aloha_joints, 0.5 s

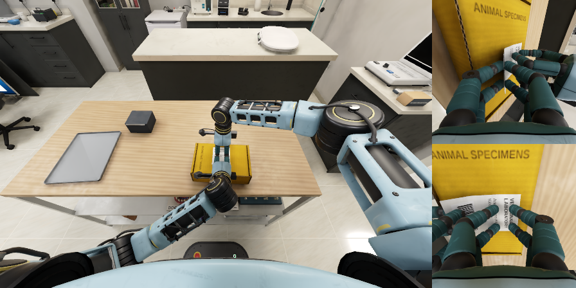R joints 87 13 -106 76 91 -74 65, 503 -27 95, 0 0 -100, 100 -5 0, 15, tips 19 -16 131, 19 16 131, -19 15 131, -19 -15 131. L joints 8 7 -60 115 -31 -84 -126, 430 -23 104, 78 -4 -63, 63 -3 78, 0, tips 19 6 130, 19 -6 130, -19 -5 130, -19 8 129. Torso joints 753. Base. Head 0 52. Camera 126 -1 626, 61 0 -79, 0 -100 0
[0.145, 0.119, -1.039, 2.004, -0.550, -1.463, -2.200, 0.00, 0.019, 0.006, 0.130, 0.019, -0.006, 0.130, -0.019, -0.005, 0.130, -0.019, 0.008, 0.129, 1.523, 0.234, -1.842, 1.323, 1.592, -1.283, 1.143, 0.14, 0.019, -0.016, 0.131, 0.019, 0.016, 0.131, -0.019, 0.015, 0.131, -0.019, -0.015, 0.131, 0.753, 0.000, 0.000, 0.000, -0.002, 0.909]

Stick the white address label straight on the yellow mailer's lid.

[0.145, 0.119, -1.038, 2.008, -0.548, -1.465, -2.201, 0.12, 0.019, 0.014, 0.131, 0.019, -0.016, 0.131, -0.019, -0.013, 0.130, -0.019, 0.015, 0.131, 1.512, 0.226, -1.849, 1.309, 1.588, -1.276, 1.138, 0.15, 0.019, -0.016, 0.131, 0.019, 0.016, 0.131, -0.019, 0.017, 0.132, -0.019, -0.017, 0.132, 0.752, 0.000, 0.000, 0.000, -0.002, 0.909]
